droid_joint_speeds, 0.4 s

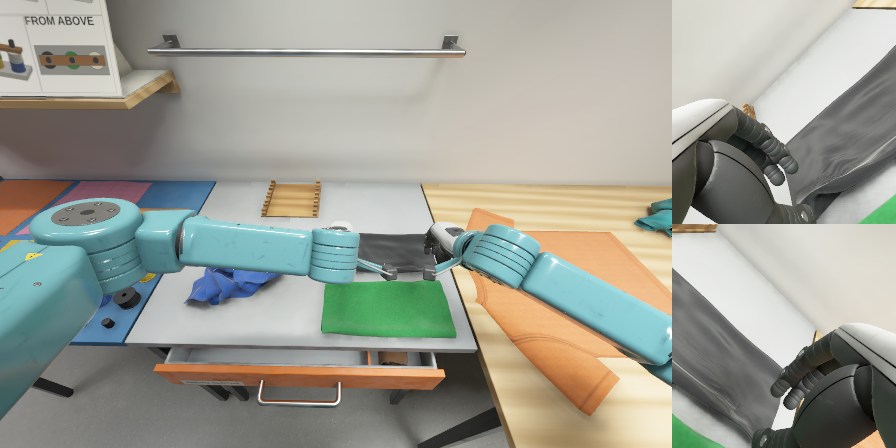R joints 48 47 -51 122 20 -79 60, 528 -211 835, 14 -1 -99, 99 -2 14, 30, tips 15 25 124, 21 70 125, 4 69 125. L joints 87 13 -98 102 29 -85 96, 531 -12 835, 14 0 -99, -99 1 -14, 29, tips 15 -25 124, 21 -69 125, 4 -69 125. Torso joints 236. Base. Head 0 45. Camera 179 0 1292, 71 0 -71, 0 -100 0

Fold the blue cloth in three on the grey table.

[0.01, -0.01, 0.00, 0.00, -0.01, -0.01, 0.00, 0.69, 0.000, 0.000, 0.000, 0.000, 0.000, 0.000, 0.000, 0.000, 0.000, 0.00, 0.01, 0.00, 0.01, 0.00, 0.00, 0.00, 0.69, 0.000, 0.000, 0.000, 0.000, 0.000, 0.000, 0.000, 0.000, 0.000, 0.000, -0.020, 0.086, 0.000, 0.00, 0.00]
